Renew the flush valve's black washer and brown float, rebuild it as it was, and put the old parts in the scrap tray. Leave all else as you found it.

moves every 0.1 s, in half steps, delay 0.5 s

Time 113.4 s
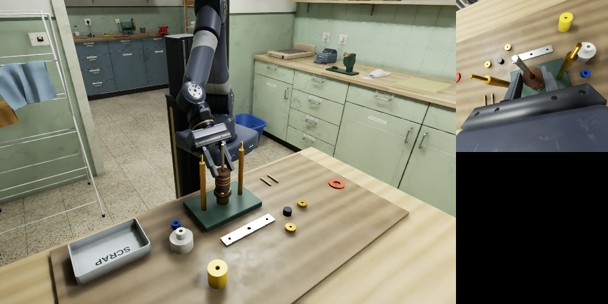C529 R494602408541571442418500443041e482505506

R500414500
R500418500
R496436498
R491454492
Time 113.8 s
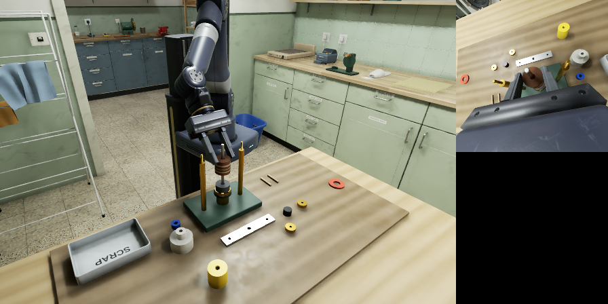C529 R494587408540571442418500443041e484503515

R474474478
R458490467
R449500460
R448510458
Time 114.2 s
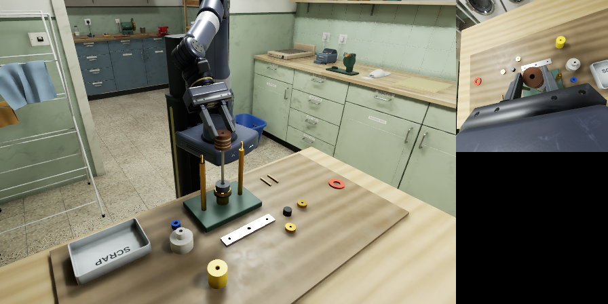C529 R494569408540571442418500443041e485502521

R442528452
R435544447
R431556445
R433560448
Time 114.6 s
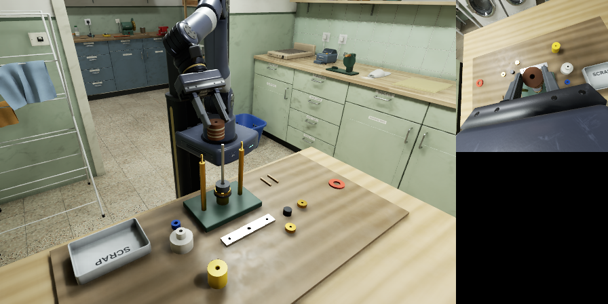C529 R487565403541571442418500442041e483503515

R437566451
R438568453
R438568453
R438570453
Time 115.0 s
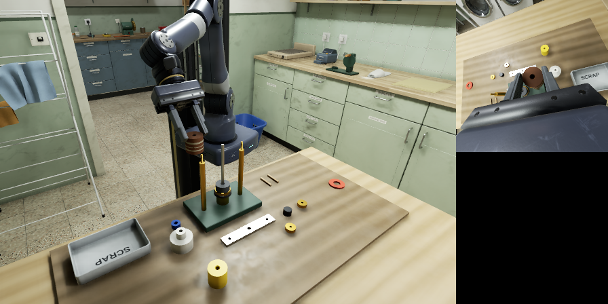C529 R474572392541571443418500442041e476508500

R441570453
R444568456
R449564460
R459556468
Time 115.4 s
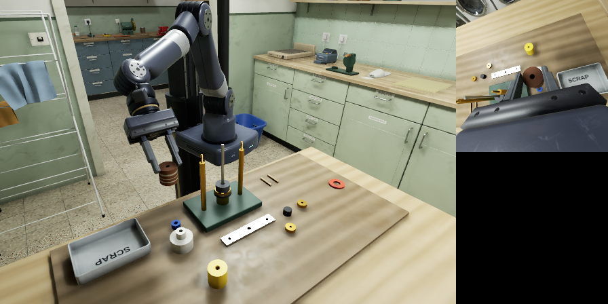C529 R460587381541571443418500442041e466517486

R477542483
R493534495
R500516500
R501506502
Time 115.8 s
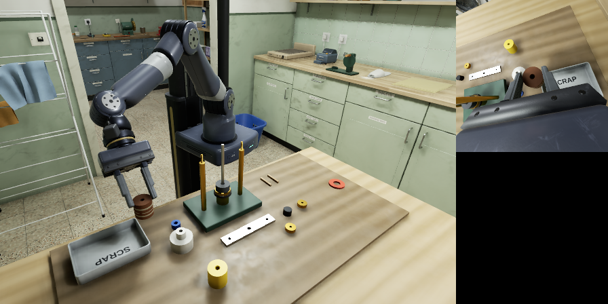C529 R447602371541571443418500442041e457531473

hold
hold
hold
hold
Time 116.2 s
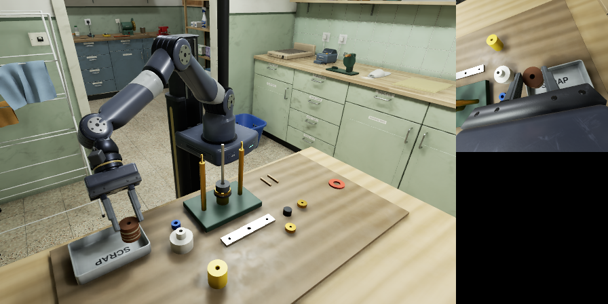C529 R442612367541571442418500443041e455536470

hold
R503496501
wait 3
R500508504
R501520506
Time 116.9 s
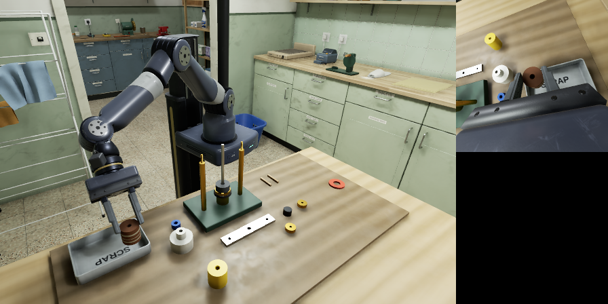C529 R442612367541571442418500443041e455536470

R500532504
R501536502
R501530502
R501520502
R501510502
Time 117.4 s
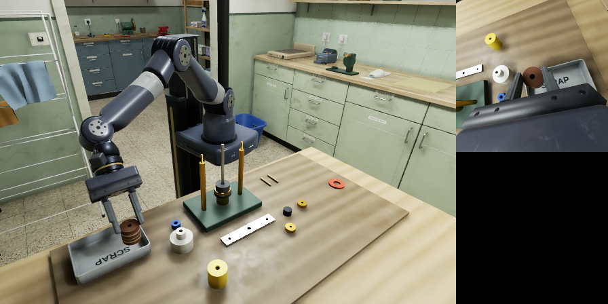C529 R442613367541571442418500443041e454537469

R501504502500500500510
R501500502500500500509
hold
hold
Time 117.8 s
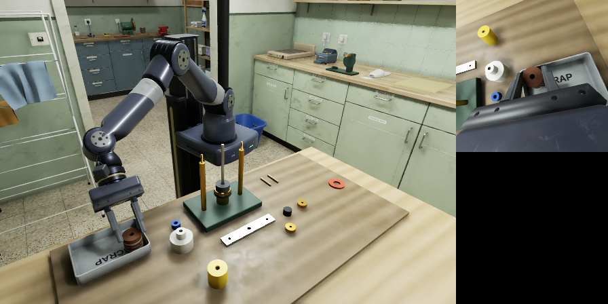C529 R442620368541571442418500443041e453539468

hold
hold
R502484503
R502470508498500501504
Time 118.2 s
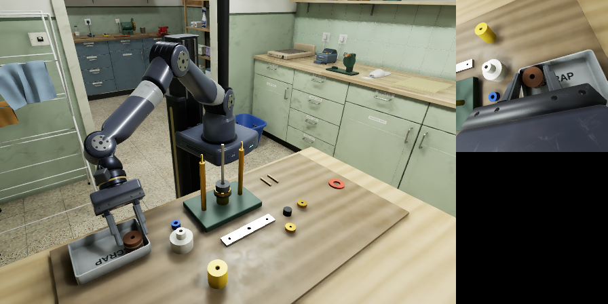C529 R442622368541571442418500443050e453540467

R508468521
R516476535
R526484557
R534494575
R538498586
R545498590
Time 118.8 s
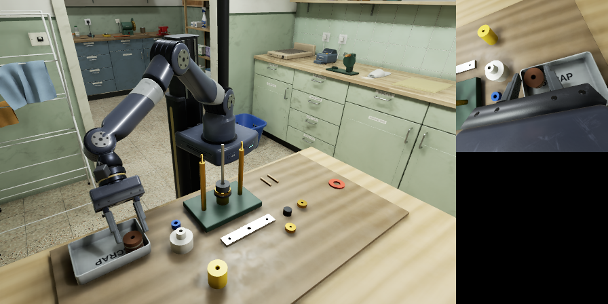C529 R443618369540571442418499443054e454536470

R551496588
R559494582
R566494578
R572492572
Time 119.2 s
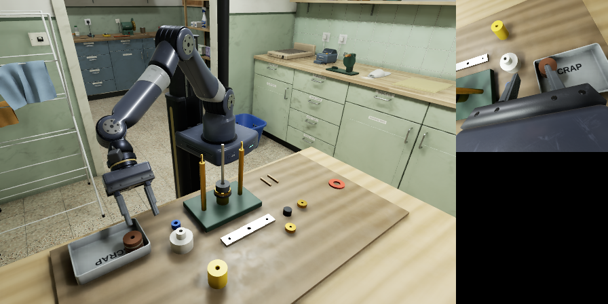C529 R449615382540570442418499443054e459525479

R576490564
R578488559
R575488549
R573490539
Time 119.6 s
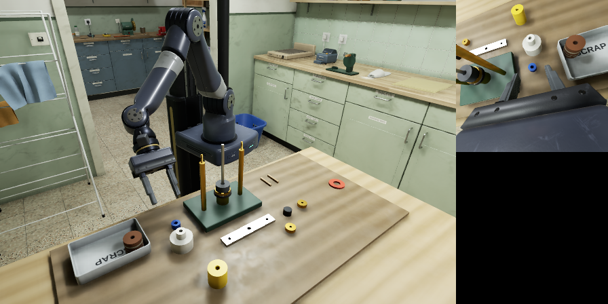C529 R460614400540570441418499443054e466514491

R561496513
R549502488
R541506467
R534506459
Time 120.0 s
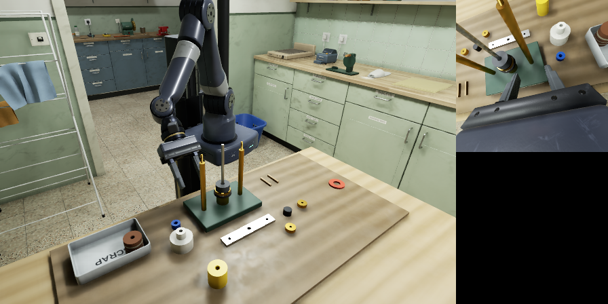C529 R477612414540571442418499443054e475507502

R526504464
R517502477
R507500489
hold
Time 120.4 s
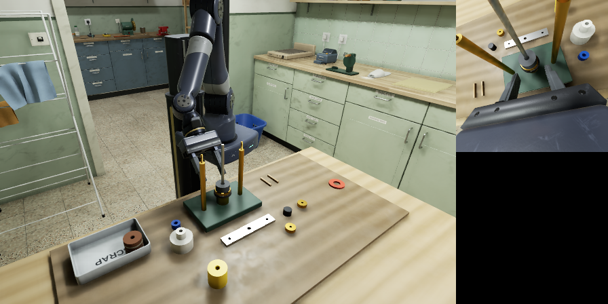C529 R489612415540571442418499443054e480507502

hold
R501500502500500500477
hold
hold
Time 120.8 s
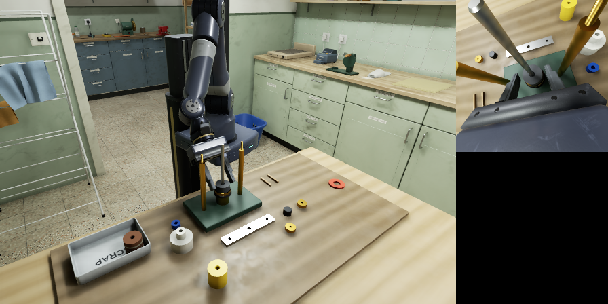C529 R494613408540571442418499443054e481509498

hold
hold
hold
hold
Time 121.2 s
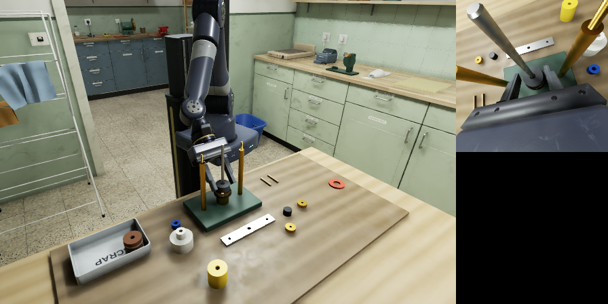C529 R494613408540571442418499443042e481509498

hold
R501482502
R501460502
R501436502
R501420502
R501408502
R501408502
